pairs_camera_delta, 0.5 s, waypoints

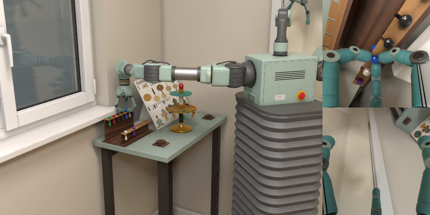R 649 -452 1926, -9 76 64, -84 -40 36, 142, tips 0 -82 147, 71 41 147, -71 41 147. L -192 23 2099, 2 96 28, -87 15 -46, 13, tips 0 13 132, 15 -8 133, -11 -7 132. Base. Camera 729, -2 -96 -28

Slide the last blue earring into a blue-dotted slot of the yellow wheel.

R: rotation rx=+0.0 ry=+0.0 rz=+0.0 | L: position x=+21 y=-4 z=-12 rotation rx=-0.1 ry=+0.0 rz=+0.0 grip=-13 thumb thumb_x=+0 thumb_y=-4 thumb_z=-4 index index_x=-10 index_y=+6 index_z=-5 middle middle_x=+7 middle_y=+4 middle_z=-5 | base forward=+0 left=+0 turn_left=+0.0
